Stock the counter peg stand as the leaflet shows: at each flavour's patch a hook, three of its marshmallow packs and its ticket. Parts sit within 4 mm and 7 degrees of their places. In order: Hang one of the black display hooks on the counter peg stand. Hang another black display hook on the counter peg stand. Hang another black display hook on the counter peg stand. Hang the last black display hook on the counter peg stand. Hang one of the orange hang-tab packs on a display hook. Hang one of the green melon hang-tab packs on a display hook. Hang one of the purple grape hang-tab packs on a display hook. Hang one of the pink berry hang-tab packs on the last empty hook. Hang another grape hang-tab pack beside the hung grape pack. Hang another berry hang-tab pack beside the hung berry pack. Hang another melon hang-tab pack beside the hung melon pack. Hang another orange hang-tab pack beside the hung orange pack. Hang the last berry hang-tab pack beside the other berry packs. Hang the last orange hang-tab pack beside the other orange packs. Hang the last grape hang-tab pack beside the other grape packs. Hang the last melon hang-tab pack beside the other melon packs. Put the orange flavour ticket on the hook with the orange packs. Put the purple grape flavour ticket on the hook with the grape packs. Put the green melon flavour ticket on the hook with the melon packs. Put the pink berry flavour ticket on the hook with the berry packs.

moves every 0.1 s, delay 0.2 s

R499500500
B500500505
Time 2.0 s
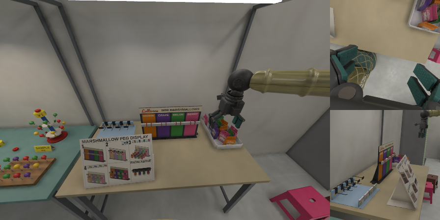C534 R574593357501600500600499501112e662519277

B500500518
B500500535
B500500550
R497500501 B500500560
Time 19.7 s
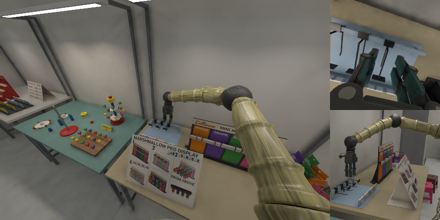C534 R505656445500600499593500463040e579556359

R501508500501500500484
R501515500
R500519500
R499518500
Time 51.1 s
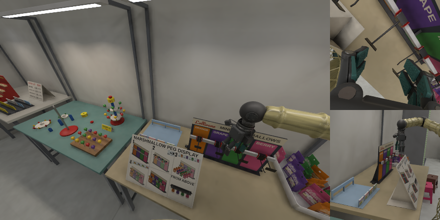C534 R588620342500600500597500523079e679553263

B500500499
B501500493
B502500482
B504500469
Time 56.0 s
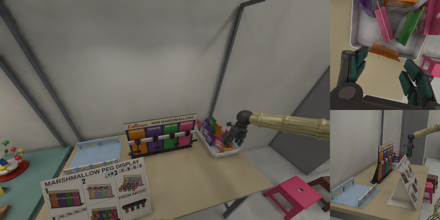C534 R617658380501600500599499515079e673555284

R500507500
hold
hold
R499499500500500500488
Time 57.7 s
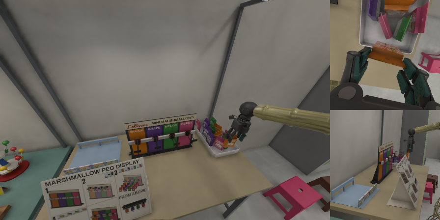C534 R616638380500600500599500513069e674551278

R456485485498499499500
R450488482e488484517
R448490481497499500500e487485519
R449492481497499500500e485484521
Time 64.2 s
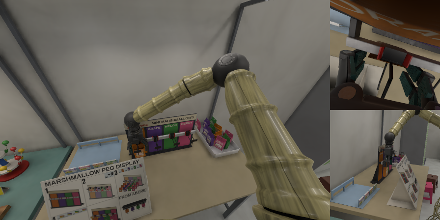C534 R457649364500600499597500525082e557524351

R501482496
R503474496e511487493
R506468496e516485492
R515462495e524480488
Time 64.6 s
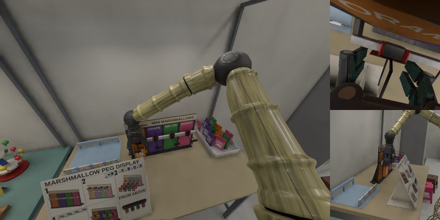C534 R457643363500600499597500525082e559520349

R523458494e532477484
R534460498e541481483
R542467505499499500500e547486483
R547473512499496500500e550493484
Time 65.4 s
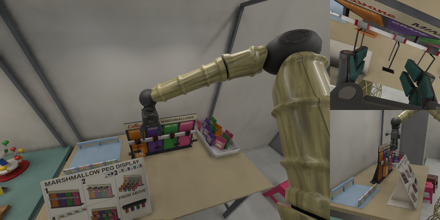C534 R485614366499600500594501533080e595510335

R549482518500487499500e544508483
R549483519500486500500e542509482
R550483519500486500500e540510481
R550485520500487499500e536511482
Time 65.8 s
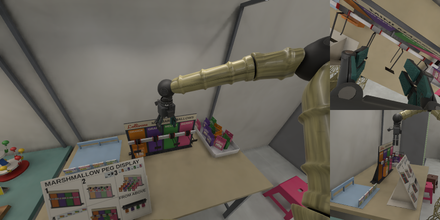C534 R506606374500600500586500551079e616513328

R549488522500487499500e533513484
R549491523500486499500e530514485
R549494524500486499500e527514486
R549496526500487499500e525515488
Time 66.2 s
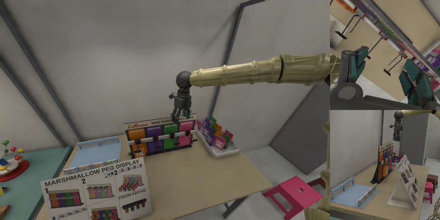C534 R528600383500600499574501568079e631519320

R548499527500487499500e522516490
R547504528500487500500e519516492
R546507529501487500500e515516494
R544510530501487499500e512517497
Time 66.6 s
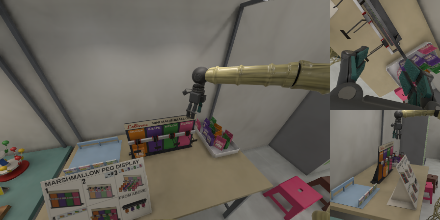C534 R550599395500600499558501581079e641526316

R543514531501487499500e509518501
R541518532501487499500e507517503
R539520532501486499500e504517505
R538523533501486500500e502518507
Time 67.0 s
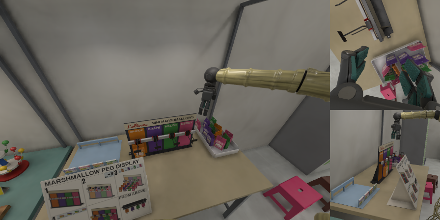C534 R569604408500600499541501591079e646534315

R537525534501487500500e500518509
R534528533501487499500e497518512
R532530533501487499500e495520514
R532531534501487499500
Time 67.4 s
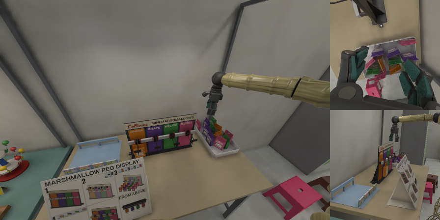C534 R586614422500600499521501598079e645542319

R531531533501487500500
R530532533501486500500
R531533533501486499500
R531534533502487499500e486526520
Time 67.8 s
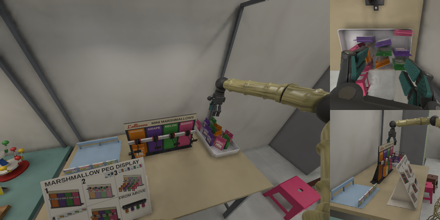C534 R600627437499600499501501600079e642551326

R529534533502488499500e484528520
R527534530501491499500e482529519
R522531526501495499500
R515525518501498500500
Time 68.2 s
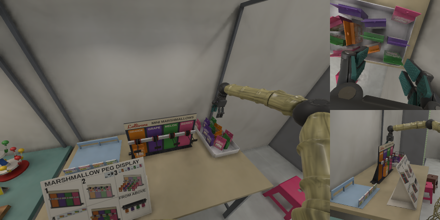C534 R614642451500600499482501598079e634563335

R508517511
R502508505
R499502501501500499500
R499499500
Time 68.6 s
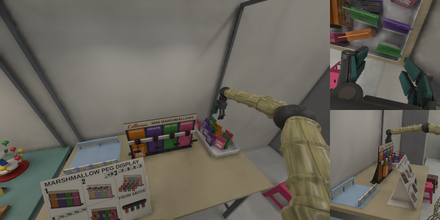C534 R620652457499600499479501598079e629569340

hold
R499500500
R498507501
R498514502
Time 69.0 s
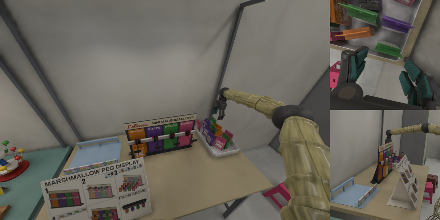C534 R621652458500600499478500598079e629569340

R498518503
R498519502501499500500
R498516501
R499512499
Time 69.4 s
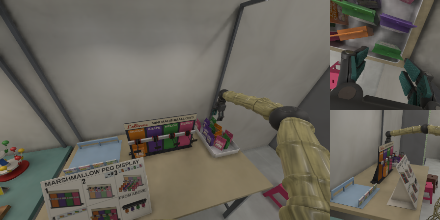C534 R620659458500600499478501598079e627573341

R499506499
hold
R500499500
R499499500500500500488
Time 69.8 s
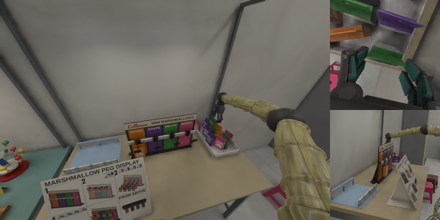C534 R620663458500600500478500597079e627574342

hold
hold
hold
R500493499
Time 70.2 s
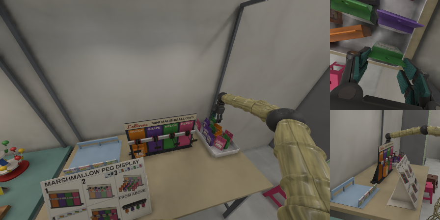C534 R620663459500600500478500597069e627574342

R500482499e503493499
R499470499e504487497
R498463499e504485497
R497459499
R495460498
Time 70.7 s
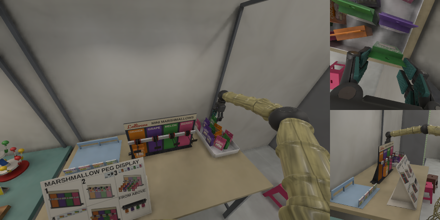C534 R620654458500600500478500597069e629569340

R489460495500504500500
R482459491499509500500
R477462481499513500500e512476486
R475473469500515500500e523479478
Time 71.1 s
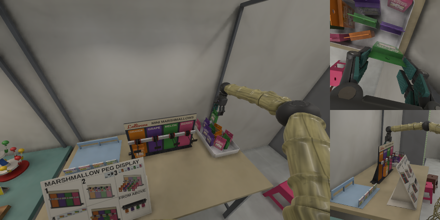C534 R616637457500600500482500598069e630559337

R475484459500516500500e527480474
R475490454499516501500e527483472
R474495451499517501500e526487472
R475497451499517501500e524489472
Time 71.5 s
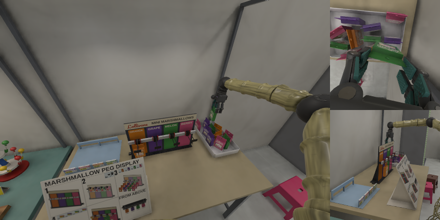C534 R606627443501600501505499600069e641550326

R476499449499517501500e522492474
R477500449499517501500e521494474
R476501449499517501500e519495475
R476501450498516501500e517497477
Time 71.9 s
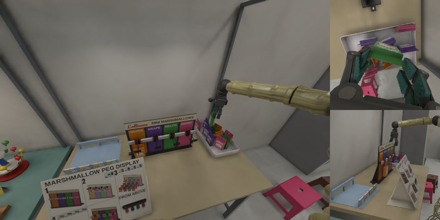C534 R596625422500600501530499595069e652545314

R476502449498517500500e515496478
R477502450499517500500e513497480
R476503450499517501500e512498481
R474503451499517501500e510499484
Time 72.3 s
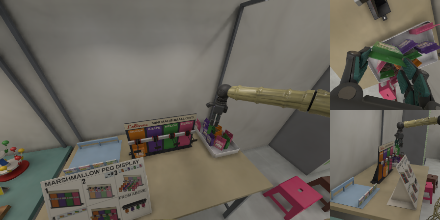C534 R586626400501600501553499585069e659544304

R473503452499517500500e508498487
R471503452499516500500e505497490
R469502454499516501500e502496494
R467502455499517501500e498494499
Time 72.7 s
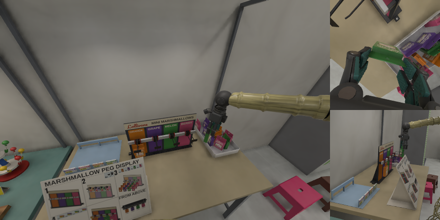C534 R575627378501600501573499569069e662542297

R464502459499517501500e494492505
R460502463499517500500e488489513
R455501469499517500500e480484522
R450501477499517501500e471480530
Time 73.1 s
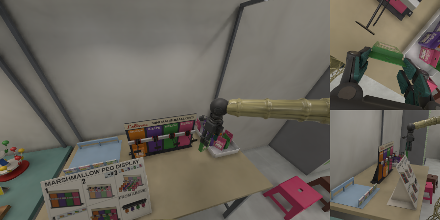C534 R561627360500600501587499548069e660539299

R447501486499514501500e463480536
R445501495499510501500e457482540
R447503500499506501500e455486540
R452507501e458491536
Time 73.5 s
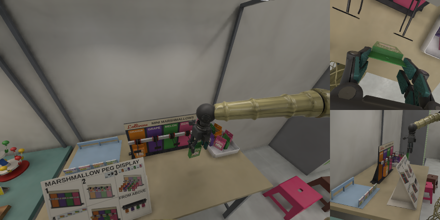C534 R540628351501600501596499528069e645530314

R462510501e466497529
R475510502e476502520
R487508501
R495504500
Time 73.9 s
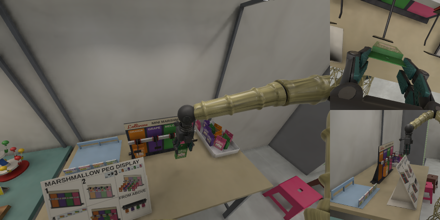C534 R522631351501600500597499524069e630527327

hold
hold
R498510503
R498520507500500499500
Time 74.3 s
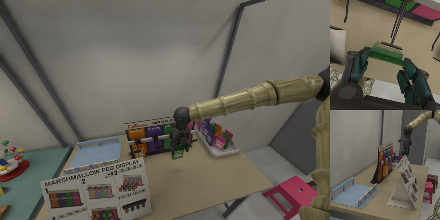C534 R520632351500600500597500524069e629528328

R498525509e492513513
R497524510
R497519511
R497512511
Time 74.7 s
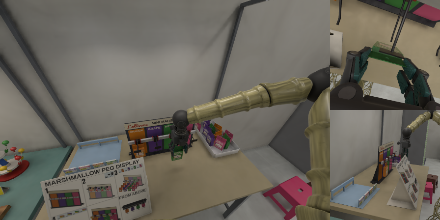C534 R519641354501600500597499524069e625533332

R497507512
R497505512
R497504513e496507505
R497504513
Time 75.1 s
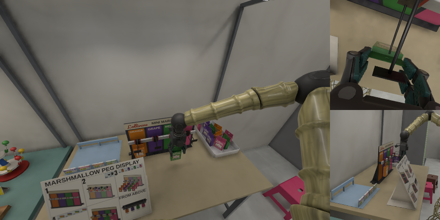C534 R518646359501600500597499524069e623535335

R495502518
R493500523
R493500527e490505508
R494500527e490506508
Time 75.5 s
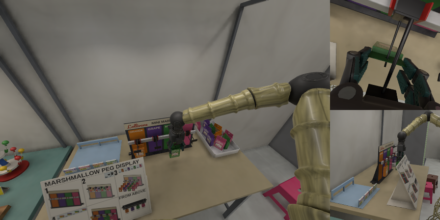C534 R516648367501600500597499524069e619536338

R495501521e492504506
R496501513e495503504
R498501506
hold
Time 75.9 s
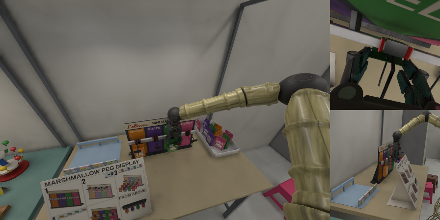C534 R513648377501600500597499524069e616538341

hold
hold
R499500500500500500513
hold
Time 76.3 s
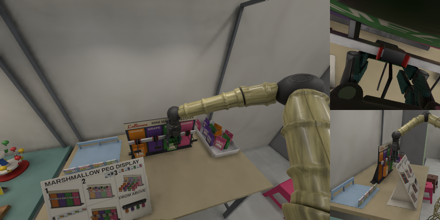C534 R513648378501600500597499524069e616538341

hold
R500500499
R500496498
R501487497
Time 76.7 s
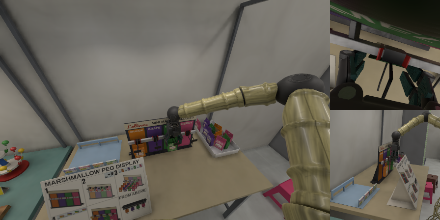C534 R513648378501600500597499524082e616538341

R502479497
R503475497e508489491
R508470495e515487486
R517462492500502500500e521484479
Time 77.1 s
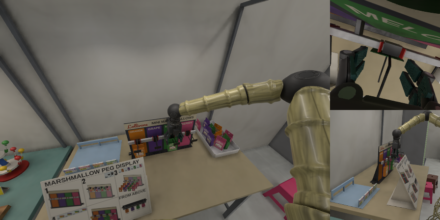C534 R514640377501600500597499524082e618534338

R527461492500508500500e528484473
R536469494500516500500e532488470
R544481499499522500500e534493469
R549492505499525500500e535501470
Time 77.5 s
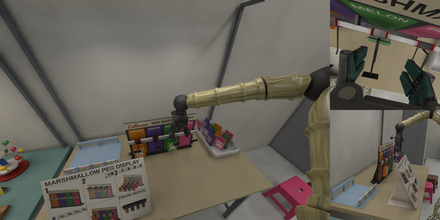C534 R525625374500600501599500512082e630528327

R552499508499527500497e533506472
R552503510500527500500e530508474
R551506512500527499500e527509476
R549509515500527499500e523510479
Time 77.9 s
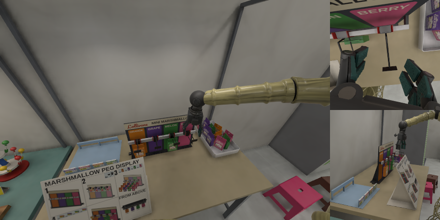C534 R547624377500600500596500473079e644530314

R547513518500527499500e518510484
R545516521500527500500e514511488
R540519525500526500500e509511495
R536522529500526499500e503510502
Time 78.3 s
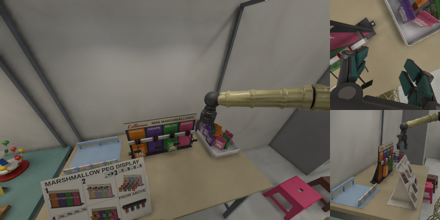C534 R568629385500600500577500436079e653535307

R532526532500527499500e498510509
R527529534500527499500e495512513
R523530532501524499500
R519531529501520500500
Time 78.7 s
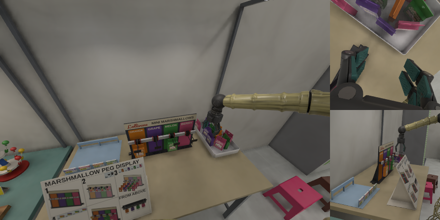C534 R583640398500600499546499411079e653540310

R514526521501514500500
R508520513
R503512506501501499500
R500504502
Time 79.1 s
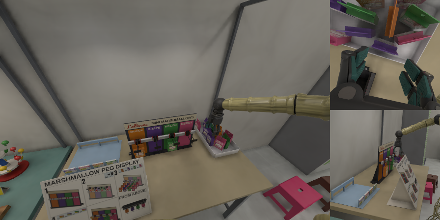C534 R590652408500600499525499403079e650544315

hold
hold
R499500500
R499504500500501500500e502505500
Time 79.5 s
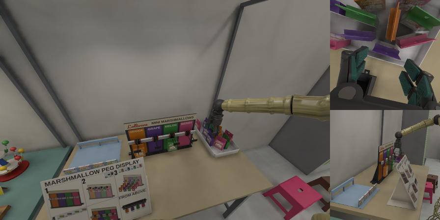C534 R590653408500600500525500403079e650544316

R499511500
R499517500500501500500
R499519500
R499517500
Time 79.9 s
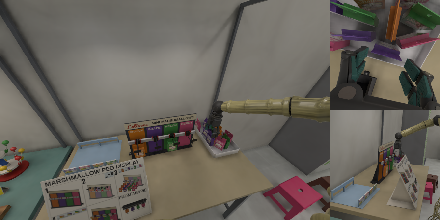C534 R590657408500600500524500403079e649547317

R499514500
R499509500
hold
hold
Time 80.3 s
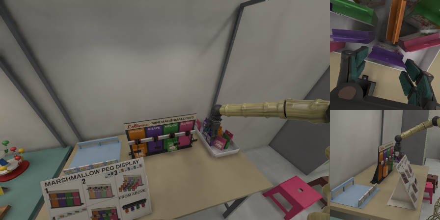C534 R590664408500600500524500403079e648549319

R500499499500500500488
Re503504498
hold
hold
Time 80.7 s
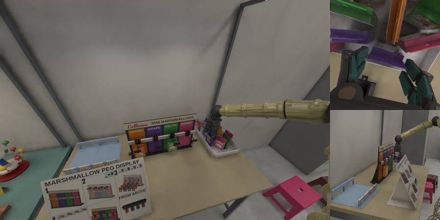C534 R590664408500600500524500403069e649549319

R499498500
R499488500
R499475500
R499459500e504484489
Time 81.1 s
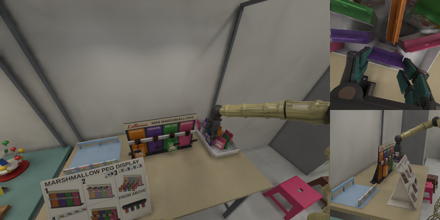C534 R590662408500600500524500403069e649549318

R499448499e506483486
R499447499
R499454499
R497466497
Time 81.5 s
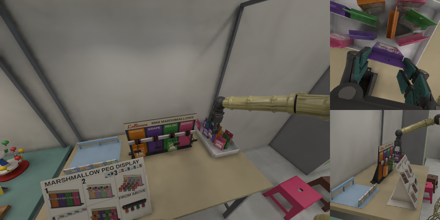C534 R590642408500600500524500403069e651541313

R495475492e504492491
R490482479500496500500e508495487
R484485468500491500500e510494483
R481489461500486500500e511496482
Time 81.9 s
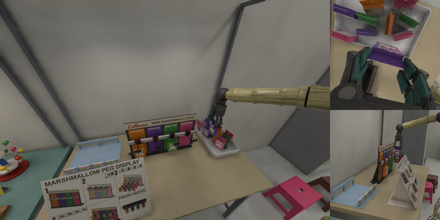C534 R588630404500600500526500404069e653536308

R479492460500483500500e511498483
R479495459499482500500e510499485
R478496459499482500500e508501488
R478497459499481500500
